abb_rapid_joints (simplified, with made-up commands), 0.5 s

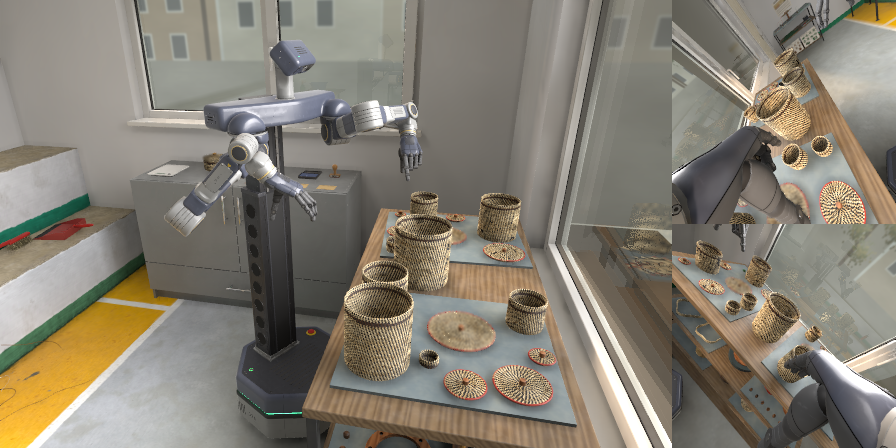R joints 83 63 -51 119 94 -98 -15, 360 -279 262, 2 3 -100, 71 70 3, 96, tips 15 -12 123, 21 106 124, 4 106 125, -13 107 122, -28 104 102. L joints -22 110 84 118 -84 -115 -136, 361 281 261, 3 -3 -100, -71 71 -4, 71, tips 15 12 123, 15 -105 124, 6 -43 78, -10 -40 70, -21 -39 61. Torso joints 635. Base. Camera 1292 -1088 752, -63 67 -39, 73 68 -1
T_ROB_R: MoveAbsJ [82.6,63.3,-50.6,118.9,94.2,-98.5,-15.5], v10, fine, tool0;
T_ROB_R: g_MoveTo 96.0;
T_ROB_R: Set_thumb [14.9,-12.0,123.1];
T_ROB_R: Set_index [21.1,105.7,124.2];
T_ROB_R: Set_middle [4.0,106.3,125.3];
T_ROB_R: Set_ring [-12.5,106.7,121.6];
T_ROB_R: Set_little [-28.1,104.4,102.2];
T_ROB_L: MoveAbsJ [-22.5,109.7,84.4,118.5,-83.9,-115.4,-136.2], v10, fine, tool0;
T_ROB_L: g_MoveTo 71.5;
T_ROB_L: Set_thumb [15.2,12.2,123.0];
T_ROB_L: Set_index [15.2,-105.4,123.7];
T_ROB_L: Set_middle [6.2,-43.1,77.7];
T_ROB_L: Set_ring [-9.8,-39.8,69.5];
T_ROB_L: Set_little [-21.3,-39.2,61.3];
Set_torso [635.3];
Set_base [0.0,0.0,0.0];

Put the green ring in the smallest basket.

T_ROB_R: MoveAbsJ [82.5,63.3,-50.7,119.0,94.2,-98.4,-15.4], v10, fine, tool0;
T_ROB_L: MoveAbsJ [-15.8,111.4,89.8,112.5,-81.8,-109.7,-132.1], v100, fine, tool0;
T_ROB_L: g_MoveTo 50.3;
T_ROB_L: Set_thumb [15.3,-1.9,124.3];
T_ROB_L: Set_index [15.2,-86.1,125.4];
T_ROB_L: Set_middle [6.0,-43.7,74.3];
T_ROB_L: Set_ring [-9.9,-40.4,66.5];
T_ROB_L: Set_little [-21.4,-38.9,60.1];
Set_base [-0.1,0.0,0.0];
